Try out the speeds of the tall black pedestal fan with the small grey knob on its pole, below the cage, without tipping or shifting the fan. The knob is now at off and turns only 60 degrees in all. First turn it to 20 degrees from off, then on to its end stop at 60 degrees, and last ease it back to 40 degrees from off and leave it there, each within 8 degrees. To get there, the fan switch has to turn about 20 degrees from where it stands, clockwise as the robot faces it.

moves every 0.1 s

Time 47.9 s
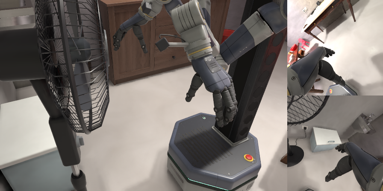C535 R486580445500600497403501526096t515488623i521606624m504606625r487607622l472604602e557588460 L539587361499600500443499582096t515512623i521394624m504394625r487393622l472396602e561587429

R501499501 L501499501
R501501501 L501500501
R500503500e500504500 L501503500e500504500
R500507500e499507499 L501507500e499508500
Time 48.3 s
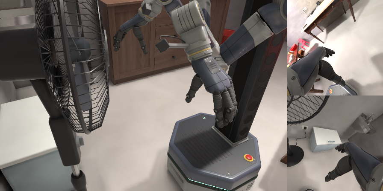C535 R486582444500600497403501526096t515488623i521606624m504606625r487607622l472604602e557589460 L539589361499600500443499582096t515512623i521394624m504394625r487393622l472396602e561588429

R501510501e499511499 L500511500e499511500
R501514501e500515500 L500514501e499515500
R501518501e500518500 L501517501e500518500
R501521500e500520501 L501520501e501520500
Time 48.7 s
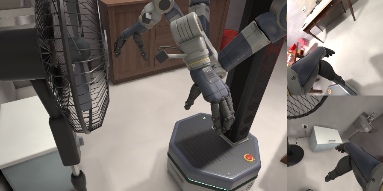C535 R486589445500600497403501526096t515488623i521606624m504606625r487607622l472604602e557595460 L539596361499600500443499582096t515512623i521394624m504394625r487393622l472396602e561595429

R501523500e501522503 L501523500e503522500
R500523501e501522503 L500524500e503522500
R500520501e500520501 L500521501e501520500
R501518501e500519499 L501518501e499519500
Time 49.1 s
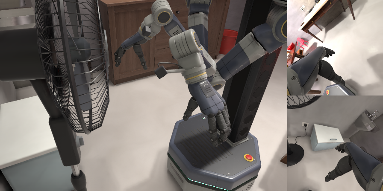C535 R486599445500600497403501526096t515488623i521606624m504606625r487607622l472604602e558605461 L539606361499600500443499582096t515512623i521394624m504394625r487393622l472396602e562604429

R501519500e500519499 L501518501e499519500
R501519500e500520500 L500519501e499519500
R501520501e500520500 L500520501e500520500
R500519501e499520499 L501519500e499520500
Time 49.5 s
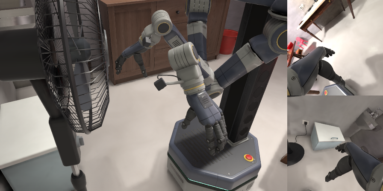C535 R486608445500600497403501526096t515488623i521606624m504606625r487607622l472604602e558614461 L539615361499600500443499582096t515512623i521394624m504394625r487393622l472396602e562613429

R500519500e499520499 L501519500e499520500
R501521500e500521501 L501520500e500520500
R501520501e500520501 L500520501e500520500
R501518501e500519499 L500518501e500520500
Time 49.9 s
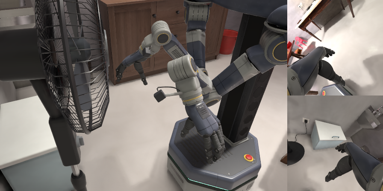C535 R486617445500600497403501526096t515488623i521606624m504606625r487607622l472604602e558623461 L539624361499600500443499582096t515512623i521394624m504394625r487393622l472396602e562622429

R500518501e499519499 L501518501e499519500
R500519500e499519499 L501518500e499519500
R501519500e500519499 L500518500e499519500
R501520501e500520500 L500520500e500520500
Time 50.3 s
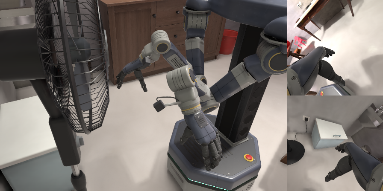C535 R486625444500600497403501526096t515488623i521606624m504606625r487607622l472604602e558631461 L539632361499600500443499582096t515512623i521394624m504394625r487393622l472396602e562630429

R501520501e499520500 L501520501e500521500
R500520501e499521500 L501521501e501521500
R500519500e499520500 L501520501e500520500
R501518500e500519499 L500518500e499519500
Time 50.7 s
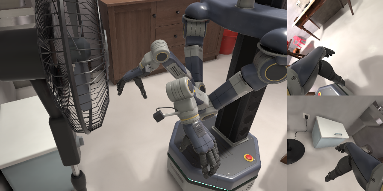C535 R486634445500600497403501526096t515488623i521606624m504606625r487607622l472604602e557640461 L539642361499600500443499582096t515512623i521394624m504394625r487393622l472396602e562640429

R501519500e500520500 L500518500e499519499
R501519501e500520500 L501519500e500520499
R500519501e500520500 L501519501e500520500
R500519500e500519500 L500519501e500520500
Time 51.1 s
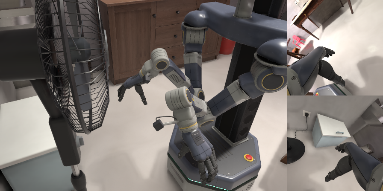C535 R486643445500600497403501526096t515488623i521606624m504606625r487607622l472604602e557649461 L539650361499600500443499582096t515512623i521394624m504394625r487393622l472396602e562648429

R500519500e500519500 L500519500e500519500
R501519501e500519500 L501518500e499519500
R501519501e500520500 L501519501e499520500
R501520500e500521500 L500520501e500521500
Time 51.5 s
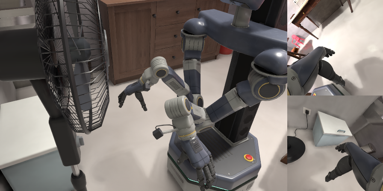C535 R486652445500600497403501526096t515488623i521606624m504606625r487607622l472604602e558658461 L539659361499600500443499582096t515512623i521394624m504394625r487393622l472396602e562657429

R500520500e500520500 L500520500e500520500
R500519500e500519500 L501519500e499519500
R501518501e500519500 L501518500e500519500
R501517501e499519499 L500517501e499519500
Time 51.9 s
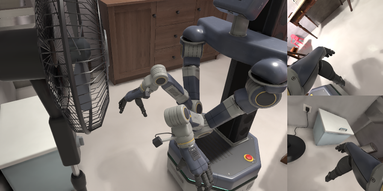C535 R486661445500600497403501526096t515488623i521606624m504606625r487607622l472604602e558667461 L539668361499600500443499582096t515512623i521394624m504394625r487393622l472396602e562666429

R500515500e498517497 L500515501e497518500
R500511500e498514495 L500511500e496514500
R500507500e499509497 L501507500e498509499
L501503500
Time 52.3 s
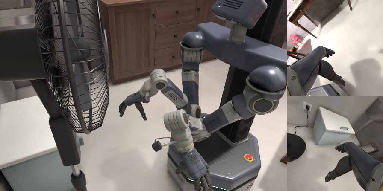C535 R486665444500600497403501526096t515488623i521606624m504606625r487607622l472604602e557673459 L539672361499600500443499582096t515512623i521394624m504394625r487393622l472396602e560672429

R501501501
hold
hold
R500500500
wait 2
Li501500500r500511501l500502501
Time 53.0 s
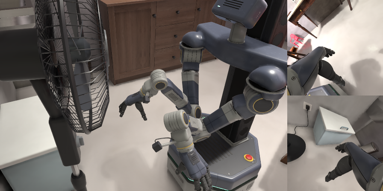C535 R486665445500600497403501526096t515488623i521606624m504606625r487607622l472604602e557673460 L539672361499600500443499582096t515512623i521394624m504394625r487393622l472396602e561672429

Li502500500m501500500r500542494l502524507
Li502500500m502500500r502563467l506554496
Lr503551448l507561468
Ll505539455
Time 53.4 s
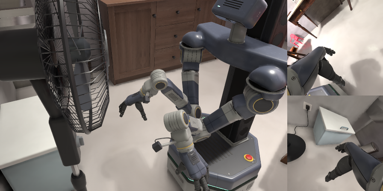C535 R486665445500600497403501526096t515488623i521606624m504606625r487607622l472604602e557673460 L539672361499600500443499582096t515512623i523395624m506394625r489457591l477450598e561672429

Ll501511465
Ll500499484
Lt500499500i501502501m500501500r500499495l500499494
R498502506 Lt500491501i500512501m500509500l501500497
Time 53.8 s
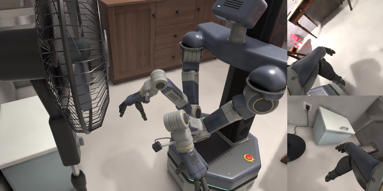C535 R486665445500600497403501526096t515488623i521606624m504606625r487607622l472604602e557673460 L539672361499600500443499582096t515512623i523395624m506394625r490460569l478461561e561672429

R494506514e500504504 Lt500489501i500514501m500512500
R490510522e503504504 Lt500485501i500512500m500512500r500500499
R487512528e501505507 Lt500487500i500510499m500512500
R485514531e496508511 L496493503499501503500t500487500i500511500m500512500e496495507
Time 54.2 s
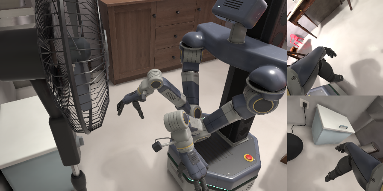C535 R482669453500600497403501526096t515488623i521606624m504606625r487607622l472604602e557675462 L539672361499600500443499582071t515496624i523411625m506409625r490460566l479461560e561672429

R484515532e494510513 L489484507497501507500t500486500i500512500m500512500e491487518
R485514531 L482475511495502511500t500487500i500512500m501512500e488479528
R487512528 L476469513493503515500t500490500i500512500m501512500e488473535
R490509523 L474467514493503517500t500492500i500505500m500510500e491470538
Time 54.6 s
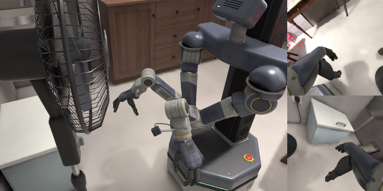C535 R475676466500600497403501526096t515488623i521606624m504606625r487607622l472604602e554678467 L530662365483598493446496584040t515481624i523427625m507424625r490460566l479461560e556664440

R493507517 L474468514493504517500t500498500i500504500m500505500e496471535
R496504510 L474470512493504517500t500497500m500503500e501481524
L474472511492503517500t500498499i500503499m500502499l500500499e503492513
L473474510492503517500t501489498i500506499m500506498r500500497l500500498
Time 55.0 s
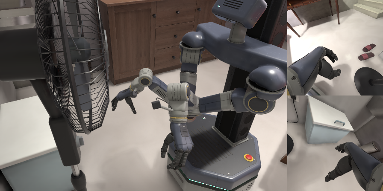C535 R472678471500600497403501526096t515488623i521606624m504606625r487607622l472604602e553680469 L518648370458590484452493588031t515477624i523431625m506430625r490460566l479461560e555655451

L473475509493504517500t500497500i500502500m500502500r500500499l500500499
R500499500 L474477508493504517500t501492498i500503499m500504499r500500498l500499498
L474479507493503518500t499505501i500497501m500497501r500500501l500500501
L474482506493504518500e507514493
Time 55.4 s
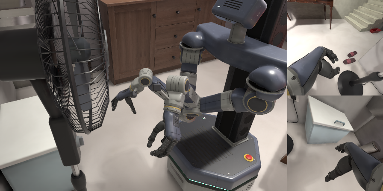C535 R472678471500600497403501526096t515488623i521606624m504606625r487607622l472604602e553680469 L504638373436573478459492591020t516470623i523434624m506434624r490460564l479461558e557656452

L474484505493504517500r500500502e507520484
L474485503493503517500e507520483
L474487503493504517500e508517488
L474489502493504517500e509516491
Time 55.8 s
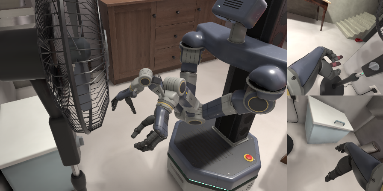C535 R472678471500600497403501526096t515488623i521606624m504606625r487607622l472604602e553679469 L492630375418552475467493594029t515476624i523431626m506431625r490460566l479461559e560664446

L474491500493503518500e510515491
L474493499493503518500
L474494498492504517500
L474496498492504517500
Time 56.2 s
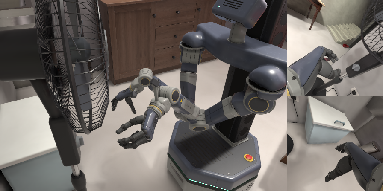C535 R472678471500600497403501526096t515488623i521606624m504606625r487607622l472604602e553679469 L479626374407526475473496596029t515476624i523431626m506431625r490460566l479461559e564670442

L474498496493503518500
L478499497494503515500
L484500497495503511500
L491500498497502507500
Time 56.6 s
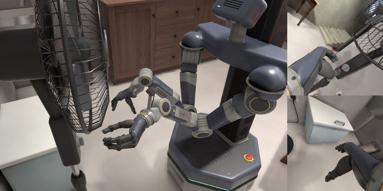C535 R472678471500600497403501526096t515488623i521606624m504606625r487607622l472604602e553679469 L469625373402503478478500598029t515476624i523431626m506431625r490460566l479461559e566674436

L497500499
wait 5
L501499500
hold
hold
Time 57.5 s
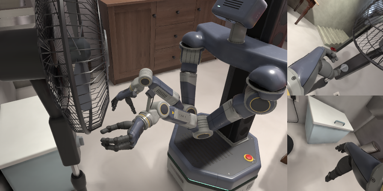C535 R472678471500600497403501526096t515488623i521606624m504606625r487607622l472604602e553679469 L468625372402500479479500598029t515476624i523431626m506431625r490460566l479461559e566674436

L494499498
L486500496
L481501495
L479501495
